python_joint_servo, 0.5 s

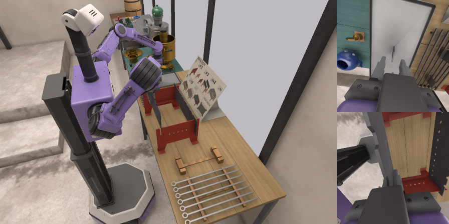R joints 141 11 63 118 -26 -71 12, 325 20 250, 0 -1 -100, 100 0 0, 7. L joints 131 49 2 74 -23 -63 2, 504 551 103, 0 0 -100, -2 -100 0, 40. Torso joints 735. Base. Camera 163 -889 991, 20 71 -67, 95 -30 -3
right.servo_j([2.469, 0.184, 1.091, 2.057, -0.458, -1.237, 0.201])
right.gripper.move(0.007)
left.servo_j([2.282, 0.860, 0.032, 1.289, -0.406, -1.094, 0.037])
left.gripper.move(0.040)
torso.move(0.735)
base.move(0.000, 0.000, 0.000)

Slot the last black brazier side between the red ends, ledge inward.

right.servo_j([2.438, 0.149, 1.053, 2.073, -0.529, -1.156, 0.201])
right.gripper.move(0.000)
left.servo_j([2.285, 0.860, 0.030, 1.292, -0.408, -1.092, 0.038])
